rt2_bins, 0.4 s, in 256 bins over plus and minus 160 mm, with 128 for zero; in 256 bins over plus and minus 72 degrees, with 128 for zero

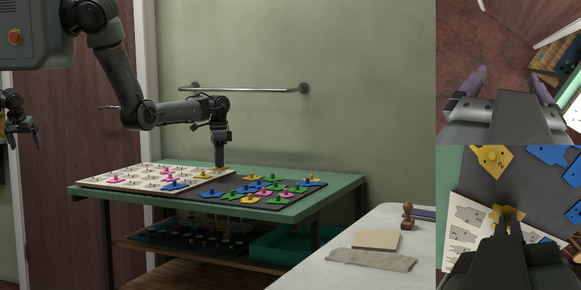R 497 -444 77, -1 0 -100, -90 -44 1, 12. L 437 330 130, 42 9 -91, 20 -98 0, 94. Base. Camera -1615 -1204 503, 93 34 -16, 34 -94 -3

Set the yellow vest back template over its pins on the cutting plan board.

0 190 158 120 128 128 127 254 128 128 128 128 128 128 1 128 128 128
